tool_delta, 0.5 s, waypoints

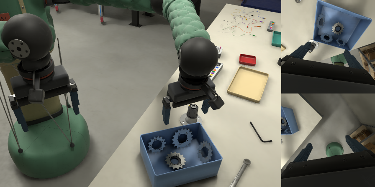R -210 448 451, 0 100 0, -88 0 -48, 110. L 130 523 540, 0 99 14, -95 5 -32, 110. Camera 690, 0 64 77, 100 -1 0

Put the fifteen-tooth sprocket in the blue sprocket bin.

R500501500500500500500 L485505474495515500501
